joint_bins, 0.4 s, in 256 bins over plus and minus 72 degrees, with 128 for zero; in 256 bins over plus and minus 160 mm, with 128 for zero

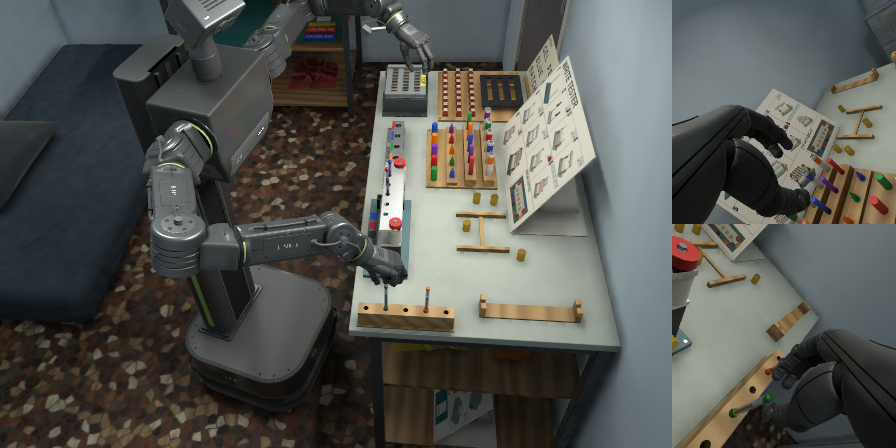R joints 111 57 -122 107 78 -39 31, 551 -219 158, 0 0 -100, 90 43 0, 22, tips 12 22 105, 20 57 105, 5 57 106, -8 34 55, -18 33 50. L joints 106 103 -90 122 101 -48 -7, 439 374 293, 31 -14 -94, -85 40 -34, 41, tips 12 -13 104, 20 -66 105, 5 -66 105, -8 -34 55, -18 -33 50. Torso joints 702. Base. Camera 831 -978 1190, -31 62 -72, 92 38 -7

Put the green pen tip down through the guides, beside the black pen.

125 128 128 127 125 130 130 72 128 128 128 128 128 128 128 128 128 128 128 128 128 128 128 128 128 128 128 128 128 128 129 128 128 128 128 128 128 128 128 128 128 128 128 128 128 128 128 128 128 128
